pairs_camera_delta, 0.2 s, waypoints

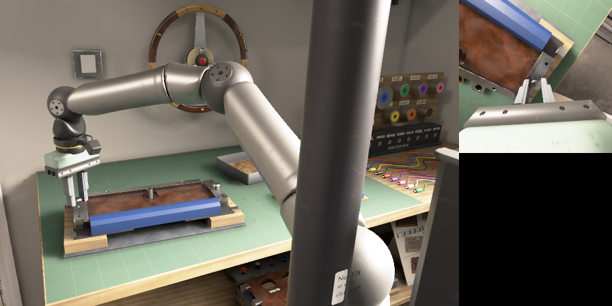R -357 106 900, -3 95 32, -53 26 -81, 23. Base. Camera 1333, 2 -95 -32

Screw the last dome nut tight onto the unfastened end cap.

position x=+0 y=+5 z=+2 grip=-23 | base forward=+0 left=+0 turn_left=+0.0
